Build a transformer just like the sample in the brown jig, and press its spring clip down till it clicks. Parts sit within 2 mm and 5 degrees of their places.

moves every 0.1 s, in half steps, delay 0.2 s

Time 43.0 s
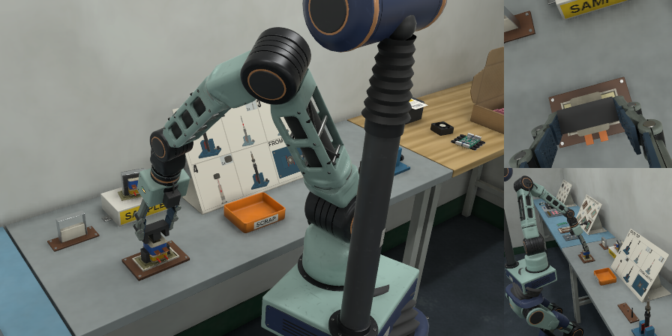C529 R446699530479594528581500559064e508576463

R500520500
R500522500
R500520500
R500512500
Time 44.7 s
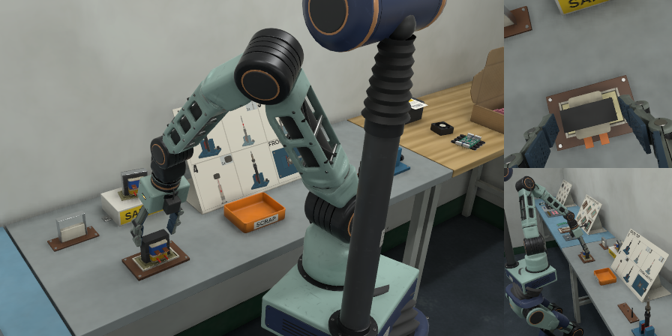C529 R446699530479594528581501559078e507577463

R411488535500500500513e432538503
R404494537501498501500
R404494537
R405494535
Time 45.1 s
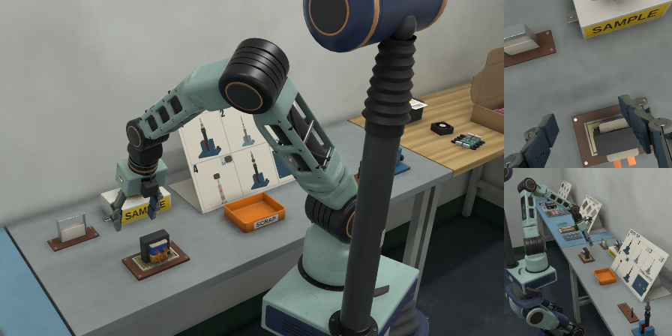C529 R429694536479594528581500559082e494584464

R405496535
R405496535
R407494537502498504500e443556529
R418500531e452552529
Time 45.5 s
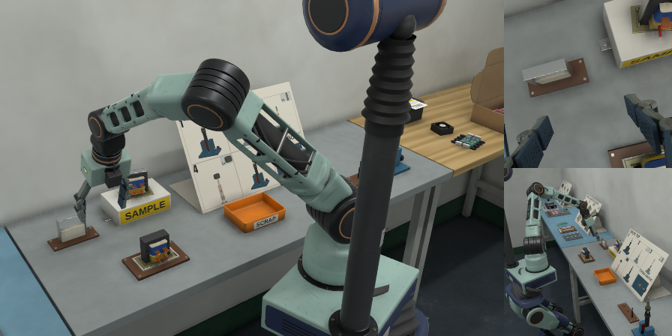C529 R408693544479594529581500559091e480595470

R433506526
R458516516
R480522507
R493514502
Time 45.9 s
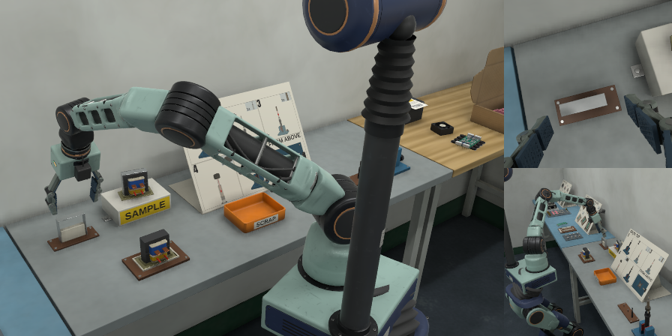C529 R392694550479593529580500560091e471605476

hold
hold
hold
R500514500
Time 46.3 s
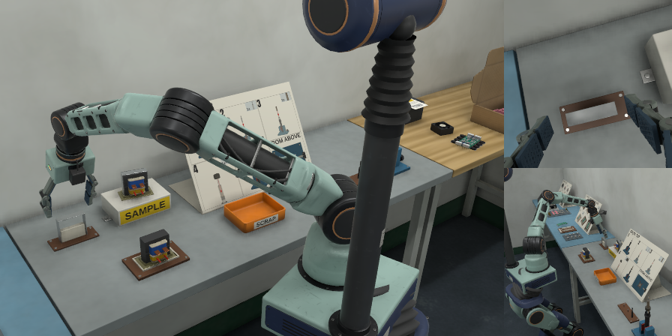C529 R390696551478593529580500560092e471606476

R501530501
R501538501501502499500
R501534499
R501524499
